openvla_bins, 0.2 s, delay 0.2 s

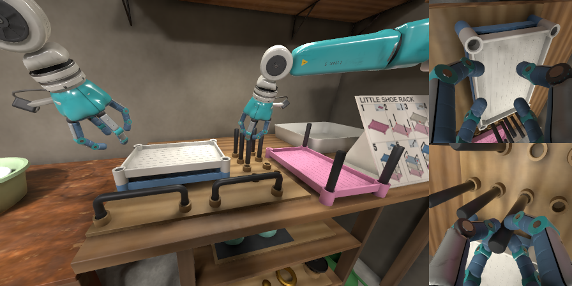R 117 -28 476, -13 75 65, -45 54 -71, 13, tips 0 -9 122, 15 0 123, 0 17 123, -12 0 122. L -237 -18 339, 9 65 75, -85 -34 40, 50, tips 0 32 123, 32 0 123, 0 -32 123, -32 0 123. Base. Head -21 20. Camera 277, 0 -94 -34

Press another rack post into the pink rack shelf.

128 134 130 128 128 127 1 128 128 128 128 128 128 128 128 128 128 128 128 128 128 128 128 128 128 102 128 128 128 128 128 128 128 128 128 128 128 128 128 128 128 128 128
